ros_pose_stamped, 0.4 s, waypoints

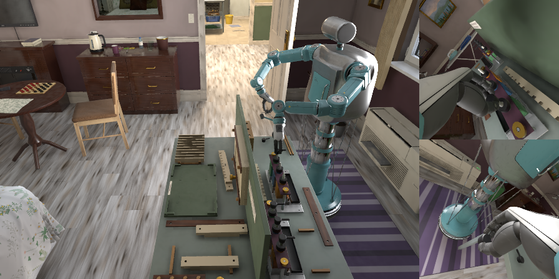R 369 -210 97, 4 -4 -100, -71 70 -5, 22, tips 15 27 124, 21 63 125, 4 64 126. L 569 416 194, -4 0 -100, -23 -97 1, 18, tips 16 -31 124, 22 -63 125, 3 -65 125. Base. Camera 1141 1562 1050, -16 -83 -54, -98 20 -2
right_pose: {position: {x: 0.3687, y: -0.2099, z: 0.0971}, orientation: {x: -0.385, y: 0.922, z: -0.023, w: 0.009}}
right_gripper: {position: 0.0215}
right_thumb: {thumb_x: 0.0155, thumb_y: 0.0270, thumb_z: 0.1245}
right_index: {index_x: 0.0213, index_y: 0.0631, index_z: 0.1248}
right_middle: {middle_x: 0.0043, middle_y: 0.0639, middle_z: 0.1257}
left_pose: {position: {x: 0.5689, y: 0.4163, z: 0.1935}, orientation: {x: 0.993, y: -0.116, z: -0.018, w: 0.000}}
left_gripper: {position: 0.0178}
left_thumb: {thumb_x: 0.0159, thumb_y: -0.0309, thumb_z: 0.1241}
left_index: {index_x: 0.0215, index_y: -0.0626, index_z: 0.1248}
left_middle: {middle_x: 0.0032, middle_y: -0.0647, middle_z: 0.1246}
base: {forward: 0.0000, left: 0.0000, turn_left: 0.000}

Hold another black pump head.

right_pose: {position: {x: 0.3692, y: -0.2096, z: 0.0970}, orientation: {x: -0.385, y: 0.922, z: -0.024, w: 0.009}}
right_gripper: {position: 0.0069}
right_thumb: {thumb_x: 0.0155, thumb_y: 0.0325, thumb_z: 0.1234}
right_index: {index_x: 0.0212, index_y: 0.0612, index_z: 0.1243}
right_middle: {middle_x: 0.0044, middle_y: 0.0605, middle_z: 0.1247}
left_pose: {position: {x: 0.5679, y: 0.4167, z: 0.1861}, orientation: {x: 0.993, y: -0.116, z: -0.020, w: 0.002}}
left_gripper: {position: 0.0025}
left_thumb: {thumb_x: 0.0179, thumb_y: -0.0597, thumb_z: 0.1121}
left_index: {index_x: 0.0205, index_y: -0.0450, index_z: 0.1178}
left_middle: {middle_x: 0.0041, middle_y: -0.0531, middle_z: 0.1207}
base: {forward: 0.0001, left: -0.0002, turn_left: 0.000}
